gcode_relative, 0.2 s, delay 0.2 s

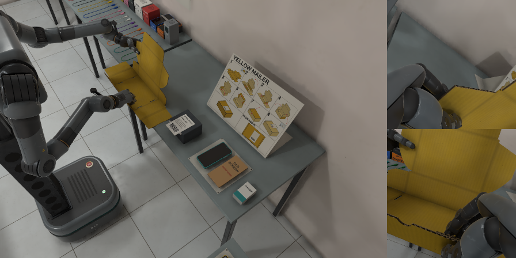R 440 -56 48, 20 42 -89, 98 -1 22, 4, tips 16 37 123, 24 57 124, 6 57 122, -13 55 120. L 636 139 138, -8 -99 -15, -94 3 33, 0, tips 17 -38 123, 24 -51 125, 6 -53 125, -13 -55 120. Base. Camera 138 -1083 1125, 35 50 -79, 83 -56 1

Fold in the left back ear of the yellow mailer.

T1 G91 G1 X-0.3 Y-0.2 Z0.9 A0.0 B0.4 C-0.1 S6.4
T1 M100 (thumb) 0.0 -7.7 2.3
T1 M100 (index) 0.0 5.1 1.0
T1 M100 (middle) 0.0 4.1 1.1
T1 M100 (ring) 0.0 2.1 0.0
T2 G91 G1 X0.4 Y0.1 Z0.2 A0.0 B0.0 C0.0 S0.3
